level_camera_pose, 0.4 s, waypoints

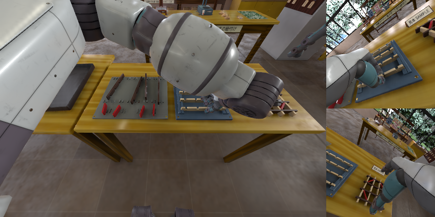R 465 181 322, 0 100 0, 4 0 100, 119, tips 21 -14 152, 30 130 154, 6 130 155. L 201 394 312, -6 100 7, 13 8 -99, 0, tips 21 -44 154, 25 -70 155, 9 -55 79. Base. Head 3 52. Camera 421, 0 79 61, 100 0 0
R616545330500600500504500600119t500500500i500500500m500500500 L550599328494600507513508401000t500500500i500500500m500500500 B500500500 E500500

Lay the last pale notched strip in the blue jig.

L550595328494600507512508401004t501505500i500495500
